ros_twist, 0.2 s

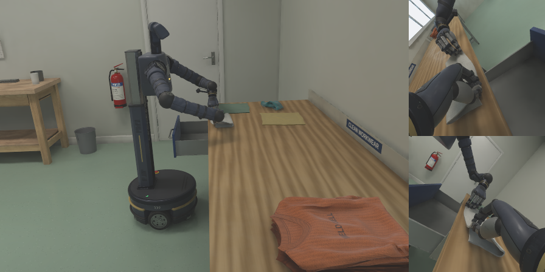R 434 -257 841, -4 60 -80, -5 80 60, 0, tips 16 42 122, 21 57 126, 4 57 125, -13 51 122, -28 53 109. L 406 -53 815, 0 -6 -100, -3 100 -6, 2, tips 16 -42 121, 21 -59 124, 4 -59 124, -13 -58 121, -27 -60 109. Base. Camera 479 -2319 1490, -5 94 -34, 100 4 -4

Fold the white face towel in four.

right_twist: {linear: {x: 0.000, y: 0.000, z: 0.000}, angular: {x: 0.00, y: 0.00, z: 0.00}}
right_gripper: {position: 0.000}
right_thumb: {thumb_x: 0.000, thumb_y: 0.000, thumb_z: 0.000}
right_index: {index_x: 0.000, index_y: 0.000, index_z: 0.000}
right_middle: {middle_x: 0.000, middle_y: 0.000, middle_z: 0.000}
right_ring: {ring_x: 0.000, ring_y: 0.000, ring_z: 0.000}
right_little: {little_x: 0.000, little_y: 0.000, little_z: 0.000}
left_twist: {linear: {x: 0.004, y: -0.005, z: 0.000}, angular: {x: 0.00, y: 0.00, z: 0.00}}
left_gripper: {position: 0.000}
left_thumb: {thumb_x: 0.001, thumb_y: -0.008, thumb_z: -0.003}
left_index: {index_x: 0.000, index_y: 0.006, index_z: -0.004}
left_middle: {middle_x: 0.000, middle_y: 0.000, middle_z: 0.000}
left_ring: {ring_x: 0.000, ring_y: 0.000, ring_z: 0.000}
left_little: {little_x: 0.000, little_y: 0.000, little_z: 0.000}
cmd_vel: {linear: {x: 0.000, y: 0.000}, angular: {z: 0.00}}
